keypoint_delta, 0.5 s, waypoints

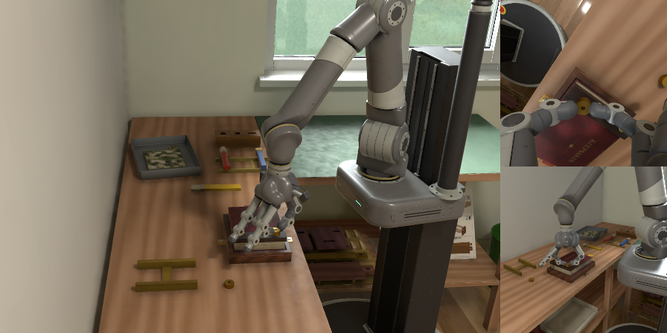R 96 833 1390, 0 100 0, -75 -1 -66, 16, tips 0 -21 158, 30 125 157, 0 18 160, -30 122 159. Base. Camera 913, 1 42 91, 100 -3 0

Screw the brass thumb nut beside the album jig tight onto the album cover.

R501501500494500472507500530t500517490i500501498m500470481r500505495 B500500500
